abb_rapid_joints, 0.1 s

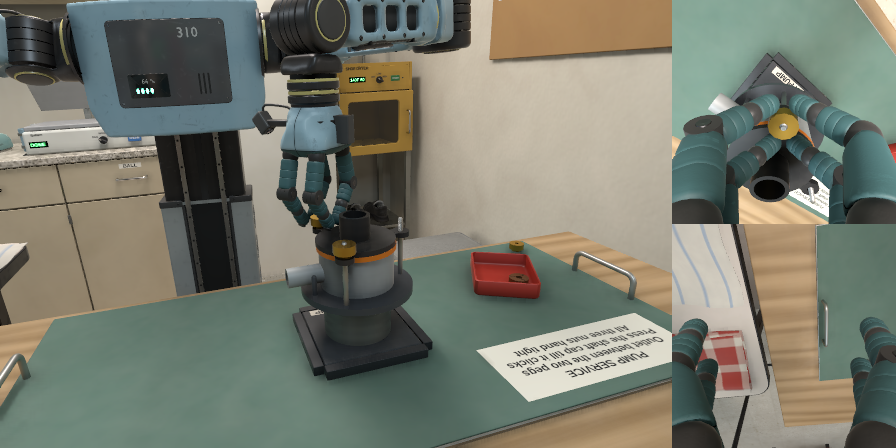R joints 111 54 -102 103 -77 93 138, 470 -234 243, 0 0 -100, 0 100 0, 112, tips 19 -66 131, 19 66 131, -19 66 131, -19 -66 131. L joints 95 54 -96 109 -88 86 -167, 454 208 156, 0 0 -100, -74 67 0, 6, tips 19 11 130, 19 -11 131, -19 -10 130, -19 10 130. Torso joints 744. Base. Camera 966 146 322, -93 15 -33, 17 98 -4
T_ROB_R: MoveAbsJ [111.3,53.8,-101.8,102.8,-76.7,92.7,138.0], vmax, fine, tool0;
T_ROB_R: g_MoveTo 111.7;
T_ROB_R: Set_thumb [18.6,-65.9,131.2];
T_ROB_R: Set_index [18.6,65.7,131.2];
T_ROB_R: Set_middle [-18.6,65.7,131.2];
T_ROB_R: Set_ring [-18.6,-65.7,131.2];
T_ROB_L: MoveAbsJ [94.7,54.1,-96.3,109.5,-88.4,86.4,-166.9], vmax, fine, tool0;
T_ROB_L: g_MoveTo 6.4;
T_ROB_L: Set_thumb [18.9,11.4,130.1];
T_ROB_L: Set_index [18.6,-11.3,130.6];
T_ROB_L: Set_middle [-18.6,-9.8,130.2];
T_ROB_L: Set_ring [-18.6,9.9,130.1];
Set_torso [744.2];
Set_base [0.0,0.0,0.0];

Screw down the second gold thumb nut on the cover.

T_ROB_R: MoveAbsJ [111.3,53.8,-101.8,102.7,-76.7,92.6,138.0], vmax, fine, tool0;
T_ROB_L: MoveAbsJ [94.7,54.1,-96.3,109.4,-88.4,86.4,-166.8], vmax, fine, tool0;
T_ROB_L: g_MoveTo 12.0;
T_ROB_L: Set_thumb [18.9,13.5,130.6];
T_ROB_L: Set_index [18.6,-14.4,131.0];
T_ROB_L: Set_middle [-18.6,-13.9,130.9];
T_ROB_L: Set_ring [-18.6,14.7,130.7];
Set_base [0.0,-0.1,0.0];
